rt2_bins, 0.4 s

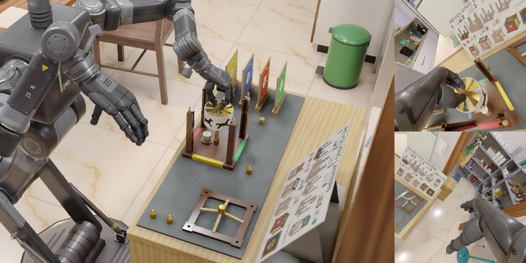R 415 -360 1366, 0 0 -100, 100 0 0, 96, tips 15 -12 123, 21 106 124, 4 106 125, -13 107 122, -28 104 102. L 466 220 1041, 3 3 -100, -99 -17 -4, 9, tips 14 -35 124, 23 -59 125, 6 -59 126, -10 -42 59, -21 -40 54. Base. Camera 867 -1164 2119, -25 73 -64, 94 35 3

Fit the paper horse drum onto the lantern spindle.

0 128 128 128 128 128 128 0 128 128 128 128 128 128 128 128 128 128 128 128 128 128 128 128 127 120 128 128 128 255 128 128 128 128 128 128 128 128 128 128 128 128 128 128 128 128 128 128
